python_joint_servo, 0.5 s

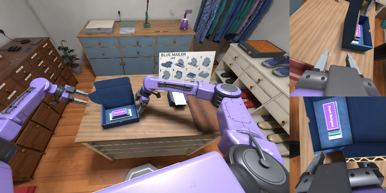R joints 75 42 90 96 -68 -74 -16, 512 -83 939, 1 38 -92, 100 -3 0, 93. L joints 76 40 96 49 -21 -96 -62, 624 239 986, -5 -71 -70, -100 4 3, 57. Torso joints 829. Base. Head -16 52. Camera 121 -20 1538, 59 -17 -79, -27 -96 0
right.servo_j([1.316, 0.732, 1.575, 1.681, -1.182, -1.300, -0.281])
right.gripper.move(0.093)
left.servo_j([1.323, 0.694, 1.682, 0.849, -0.366, -1.673, -1.084])
left.gripper.move(0.057)
torso.move(0.829)
base.move(0.000, 0.000, 0.000)
head.move(-0.274, 0.907)

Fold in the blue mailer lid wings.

right.servo_j([1.306, 0.722, 1.566, 1.666, -1.192, -1.299, -0.289])
right.gripper.move(0.094)
left.servo_j([1.347, 0.578, 1.656, 0.750, -0.376, -1.648, -1.077])
torso.move(0.828)
